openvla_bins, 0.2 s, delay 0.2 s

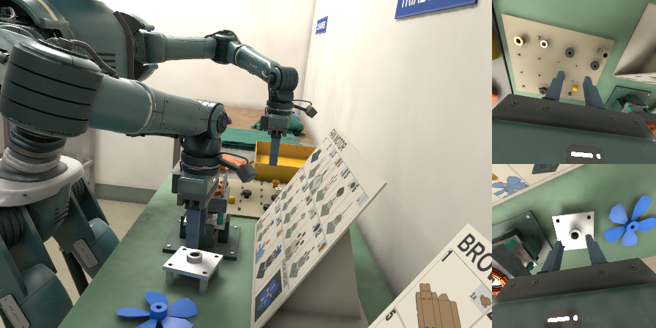R -89 126 770, -10 96 27, -14 26 -96, 43. L 72 -14 1145, -10 96 26, -6 26 -96, 37. Base. Camera 421, 11 -96 -27

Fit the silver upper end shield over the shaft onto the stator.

128 128 128 128 128 128 100 128 132 131 128 132 128 85 128 128 128
